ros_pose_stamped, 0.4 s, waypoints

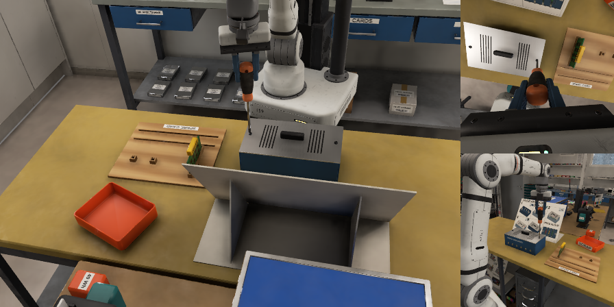R 517 105 1149, 1 0 -100, 52 -85 0, 31. Camera 1295 542 1712, -62 -40 -67, -49 87 -7
pose: {position: {x: 0.5168, y: 0.1051, z: 1.1490}, orientation: {x: -0.962, y: -0.272, z: -0.003, w: 0.001}}
gripper: {position: 0.0309}

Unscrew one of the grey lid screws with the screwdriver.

pose: {position: {x: 0.5164, y: 0.1084, z: 1.1491}, orientation: {x: -0.977, y: 0.214, z: -0.002, w: 0.004}}
gripper: {position: 0.0004}
